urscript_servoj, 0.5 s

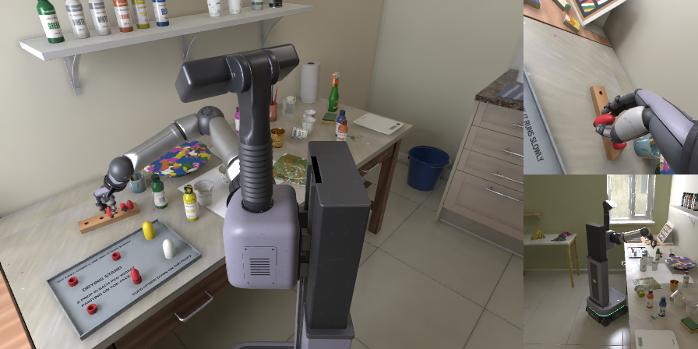R joints 130 59 41 106 -112 -56 75, 548 -273 100, 1 -1 -100, 93 -37 1, 15, tips 13 25 104, 20 52 105, 5 53 106, -8 36 47. Torso joints 660. Base. Camera 20 554 784, 3 -83 -55, -100 -2 -2
servoj([2.2666, 1.0231, 0.7082, 1.8448, -1.9609, -0.9835, 1.3011])
rq_move(207)
set_thumb([0.013, 0.025, 0.104])
set_index([0.020, 0.052, 0.105])
set_middle([0.005, 0.053, 0.106])
set_ring([-0.008, 0.036, 0.047])
set_torso([0.660])
set_base([0.000, 0.000, 0.0000])

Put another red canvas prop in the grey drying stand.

servoj([2.2068, 0.9275, 0.7614, 2.0852, -2.0766, -0.9475, 1.4331])
rq_move(253)
set_thumb([0.014, 0.036, 0.102])
set_index([0.019, 0.047, 0.104])
set_middle([0.004, 0.047, 0.103])
set_base([0.000, 0.000, 0.0001])
